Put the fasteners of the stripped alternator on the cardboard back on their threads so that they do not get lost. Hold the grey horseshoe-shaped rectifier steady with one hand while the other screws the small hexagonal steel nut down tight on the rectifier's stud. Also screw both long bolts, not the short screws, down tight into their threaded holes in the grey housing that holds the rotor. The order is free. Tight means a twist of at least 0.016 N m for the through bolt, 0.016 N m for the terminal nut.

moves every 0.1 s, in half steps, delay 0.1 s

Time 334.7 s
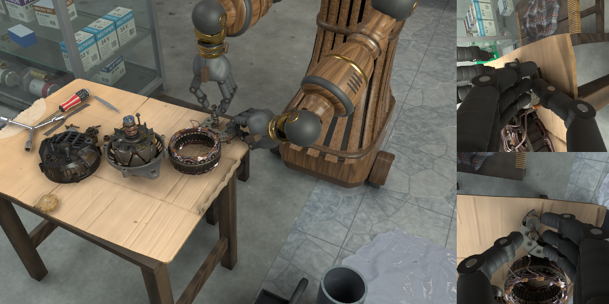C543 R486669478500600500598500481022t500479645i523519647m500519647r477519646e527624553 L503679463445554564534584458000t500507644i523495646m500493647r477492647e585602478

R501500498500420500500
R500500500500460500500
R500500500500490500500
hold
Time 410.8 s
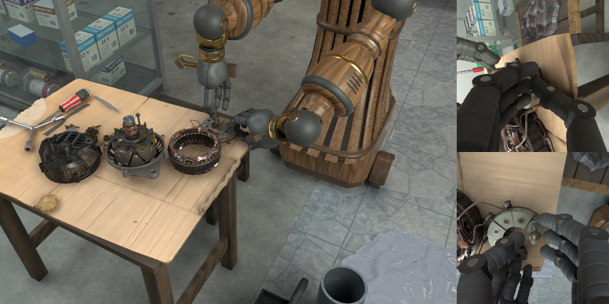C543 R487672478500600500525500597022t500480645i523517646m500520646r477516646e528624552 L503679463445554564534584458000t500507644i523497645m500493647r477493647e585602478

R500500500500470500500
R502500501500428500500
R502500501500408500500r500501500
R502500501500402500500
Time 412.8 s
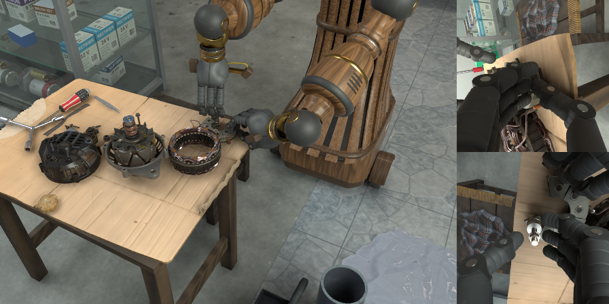C543 R487672479500600500490500401022t500480645i523519646m500519647r477519646e528624553 L503679463445554564534584458000t500507644i523497645m500493647r477493647e585602478

R498500499500402500500
R498500499500402500500
R498500499500402500500
R498500499500402500500
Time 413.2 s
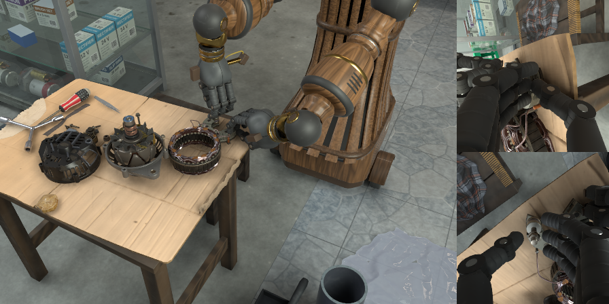C543 R487672478500600500561500421022t500480645i523519646m500519647r477519646e528624553 L503679463445554564534584458000t500507644i523497645m500493647r477492647e585602478

R498500499502402501500
R499498497502402501500
R501498498500402500500
R501500498500410500500
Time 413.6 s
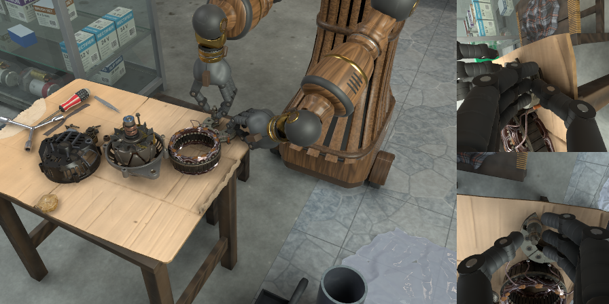C543 R486672478500600500599500484022t500480645i523519646m500519647r477519646e527624553 L503679463445554564534584458000t500507644i523497645m500493647r477493647e585602478

R500500500500448500500
R500500500500484500500
R500500500
hold
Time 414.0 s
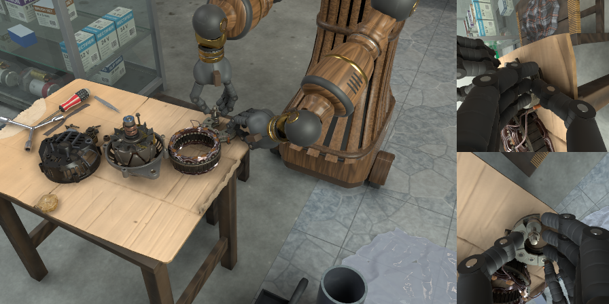C543 R487672478500600500596500527022t500480645i523519646m500519647r477519646e527624553 L503679463445554564534584458000t500507644i523497645m500493647r477492647e585602478

Rt500505500i500495500m500495500r500496500
hold
Rt500505500i500495500m500494500r500496500
Rt500505500i500495500m500494500r500496500
Rt500505500i500495500m500499499r500496500
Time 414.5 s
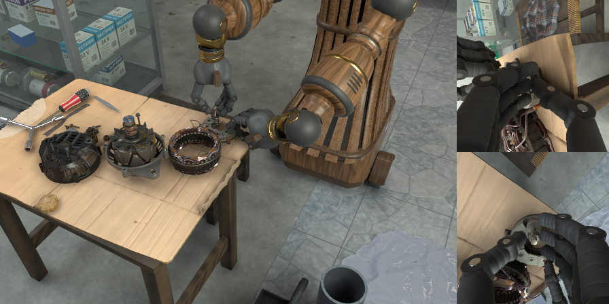C543 R487672478500600500596500526013t500484645i523514646m500515647r477516646e527624553 L503679463445554564534584458000t500507644i523497645m500493647r477493647e585602478

Rt500505500i500495500m500500499r500496500
Rt500500499i500495500r500496500
Rt500499500i500495500r500496500
Ri500495500r500496500
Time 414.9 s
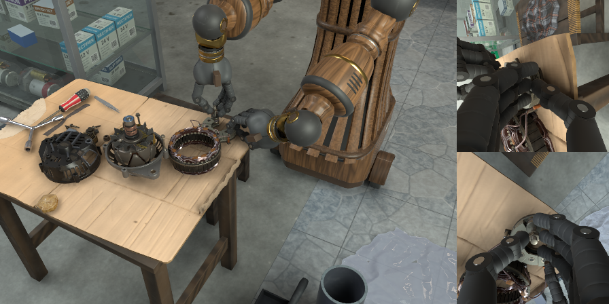C543 R487672478500600500596500526010t500487645i523509647m500515647r477511646e527624553 L503679463445554564534584458000t500507644i523497645m500493647r477493647e585602478

Rr500496500
Rr500496500
Rt500503499m500498500r500500499
Rt500507498i500498499m500497499r500500499
Rt500509496i500497498m500495498r500499499
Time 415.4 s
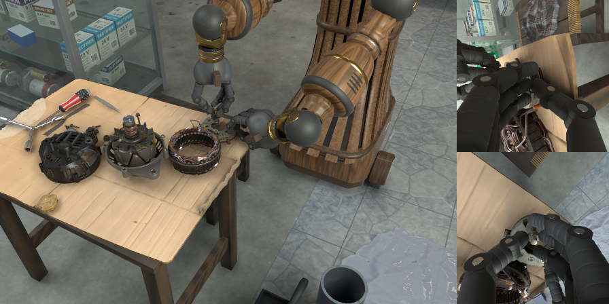C543 R487672478500600500596500526010t500486645i523504647m500515647r477506646e527624553 L503679463445554564534584458000t500507644i523497645m500493647r477492647e585602478

R500498500500510500500
R500498500500546500500i500497499m500494498r500497499
R499498502500580500500t500506498m500493498
R499500502500596500500
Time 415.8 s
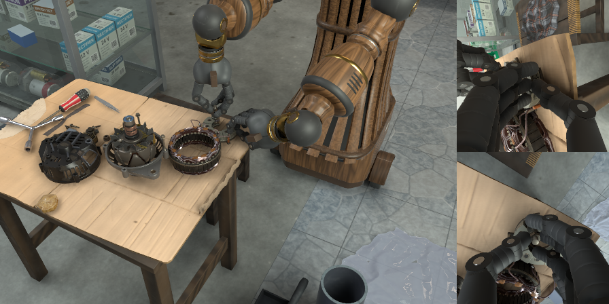C543 R487672478500600500600500502008t500489644i523501645m500515647r477504645e527624553 L503679463445554564534584458000t500507644i523497645m500493647r477492647e586602478

R502500501500598500500
R502498501500598500500
R502498501500598500500
R500500500500598500500t500507497
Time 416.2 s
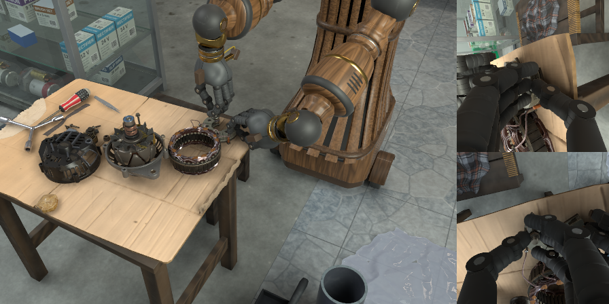C543 R487672478500600500575500433008t500489644i523500645m500515647r477504645e527624553 L503679463445554564534584458000t500507644i523497645m500493647r477492647e586602478

R500500500499598502500
R502500501499600502500
R503500499498600499500
R503500499498598499500m500492497
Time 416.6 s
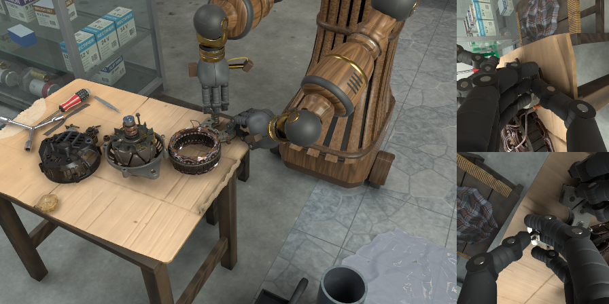C543 R487672479499600500508500400008t500489644i523500645m500515647r477504645e528624553 L503679463445554564534584458000t500507644i523497645m500493647r477492647e585602478

R502500501500598500500
R503498499500598500500
R501498498500598500500t500506498
R501500498500598500500
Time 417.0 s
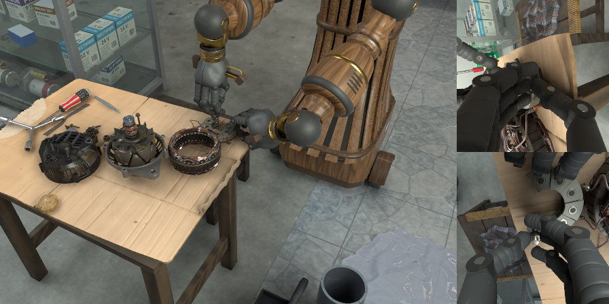C543 R487672478499600500437499422008t500489644i523500645m500515647r477504645e528624553 L503679463445554564534584458000t500507644i523497645m500493647r477493647e585602478

R501500498500598500500
R501498498498598499500
R500500500498598499500
R500500500500598500500
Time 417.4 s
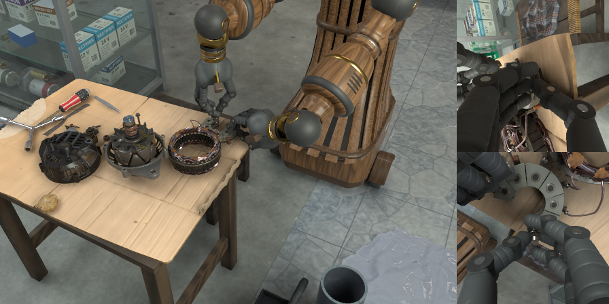C543 R487672478500600500401500486008t500489645i523500645m500515647r477504645e528624553 L503679463445554564534584458000t500507644i523497645m500493647r477493647e585602478

R500500500500600500500
R500500500500600500500
R498500499500598500500
R498498499500598500500
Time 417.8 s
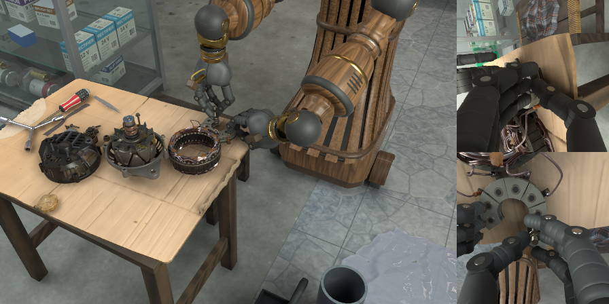C543 R487672478500600500419500559008t500489645i523500645m500515647r477504645e528624553 L503679463445554564534584458000t500507644i523497645m500493647r477493647e585602478

R498498499500598500500
R498500499500598500500
R497500501500598500500
R499500502498598499500
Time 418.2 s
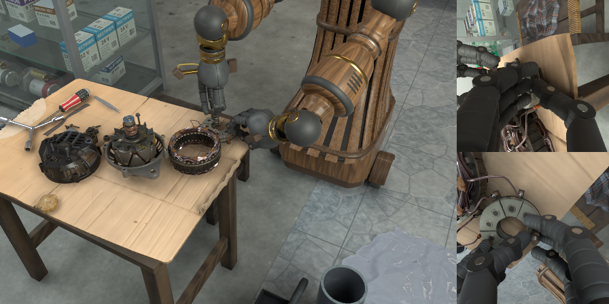C543 R487672478500600500481500598008t500489645i523500645m500515647r477504645e528624552 L503679463445554564534584458000t500507644i523497645m500493647r477492647e585602478

R500500500498576499500
R500498500500536500500
hold
R500500500
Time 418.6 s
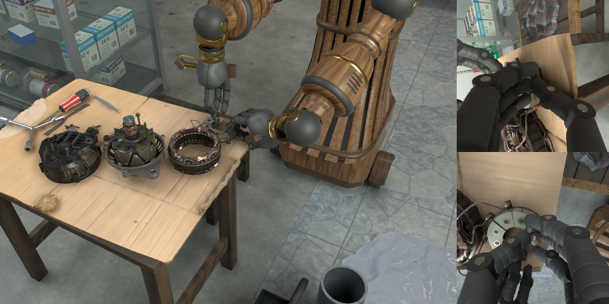C543 R487672478500600500526500597008t500489645i523500645m500515647r477504645e528624553 L503679463445554564534584458000t500507644i523497645m500493647r477492647e585602478

hold
Rt500503499m500496499
Rt500499500m500499500
Rt500498500i500502500m500501500r500502500
Rt500497500i500503500m500503500r500503500
Rt500496499i500505500m500504499r500505500
Rt500493500i500513501m500508500r500511501
Ri500515502m500505500r500511502
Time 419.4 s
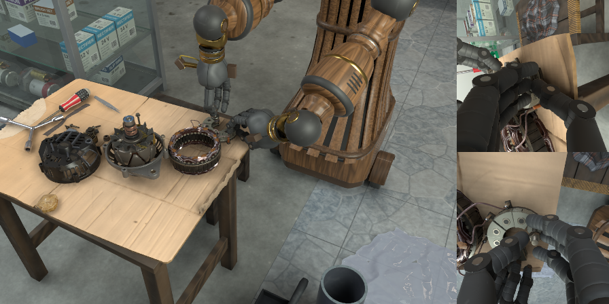C543 R487672478500600500525500597014t500486645i523502645m500517647r477506645e528624553 L503679463445554564534584458000t500507644i523497645m500493647r477492647e585602478

Ri500513501m500501500r500509501
Ri500507501m500497500r500505501
hold
R500498500500478500500t500499500i500502501r500502501
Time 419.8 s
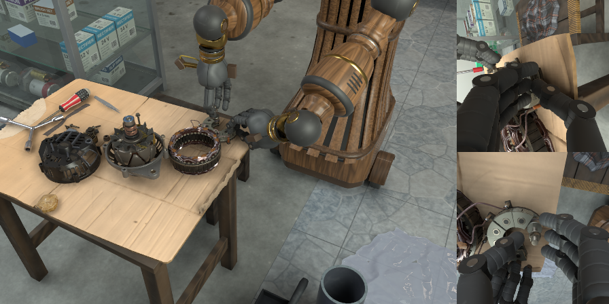C543 R487672478500600500525500597023t500480645i523517646m500521647r477517646e528624553 L503679463445554564534584458000t500507644i523497645m500493647r477492647e585602478

R500498500500438500500i500501500
R502500501500410500500i500501500r500501500
R502500501500402500500
R502500501500402500500
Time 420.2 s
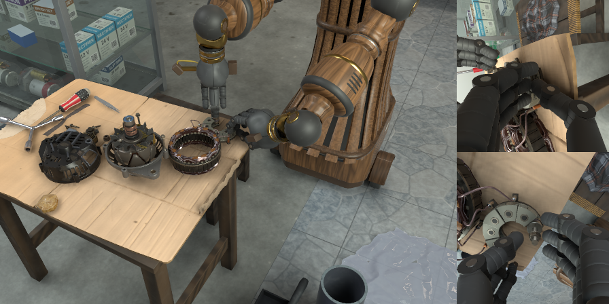C543 R487672478500600500484500599022t500479645i523518647m500519647r477519647e528624553 L503679463445554564534584458000t500507644i523497645m500493647r477492647e585602478

R502500501500402500500
R502500501500402500500
R502498501500402500500
R502498501500402500500
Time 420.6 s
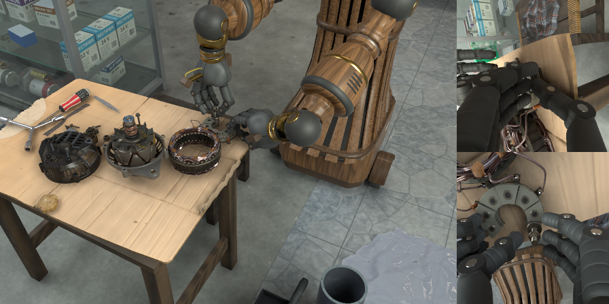C543 R487672478500600500421500561022t500479645i523519647m500519647r477519647e528624553 L503679463445554564534584458000t500507644i523497645m500493647r477492647e585602478

R499500502500402500500
R499500502500402500500
R499500502500400500500
R501500503500400500500
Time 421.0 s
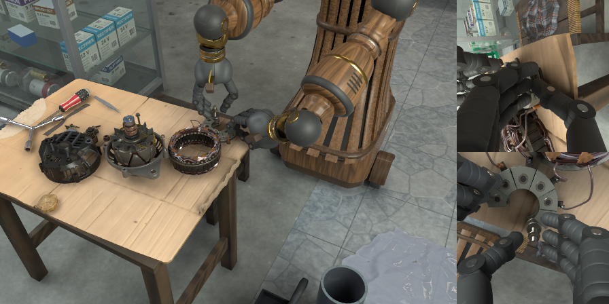C543 R487672478500600500400500490022t500479645i523519647m500519647r477519647e528624553 L503679463445554564534584458000t500507644i523497645m500493647r477492647e585602478

R499500502500402500500
R499500502500402500500
R499500502500402500500
R499500502500402500500
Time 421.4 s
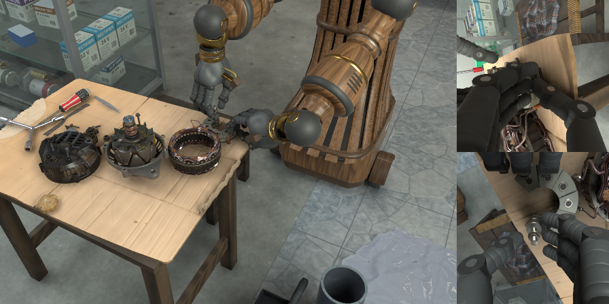C543 R487672479500600500435500424022t500479645i523519647m500519647r477519647e528624553 L503679463445554564534584458000t500507644i523497645m500493647r477492647e585602478

R498500499500402500500
R498500499500402500500
R498498499500402500500
R497498501500402500500
